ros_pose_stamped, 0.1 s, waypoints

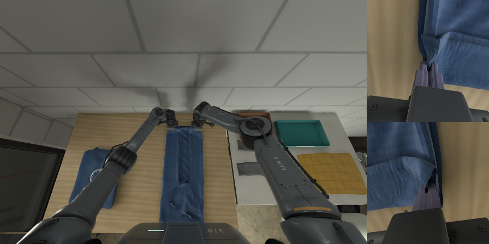R 508 -99 44, 0 0 -100, 100 -3 0, 3. L 513 80 44, 1 0 -100, -100 3 -1, 6. Base. Head 0 69. Camera 216 0 925, 36 0 -93, 0 -100 0
right_pose: {position: {x: 0.5077, y: -0.0986, z: 0.0440}, orientation: {x: 0.718, y: 0.696, z: -0.001, w: 0.001}}
right_gripper: {position: 0.0032}
left_pose: {position: {x: 0.5134, y: 0.0802, z: 0.0445}, orientation: {x: -0.695, y: 0.719, z: -0.005, w: 0.005}}
left_gripper: {position: 0.0061}
base: {forward: 0.0000, left: 0.0000, turn_left: 0.000}
head: {pan: 0.000, tilt: 1.199}

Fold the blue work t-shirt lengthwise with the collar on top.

right_pose: {position: {x: 0.5055, y: -0.0976, z: 0.0520}, orientation: {x: 0.719, y: 0.695, z: 0.004, w: 0.005}}
right_gripper: {position: 0.0000}
left_pose: {position: {x: 0.5114, y: 0.0811, z: 0.0525}, orientation: {x: -0.697, y: 0.717, z: 0.000, w: -0.001}}
left_gripper: {position: 0.0049}
base: {forward: 0.0000, left: -0.0001, turn_left: 0.000}
head: {pan: -0.004, tilt: 1.192}
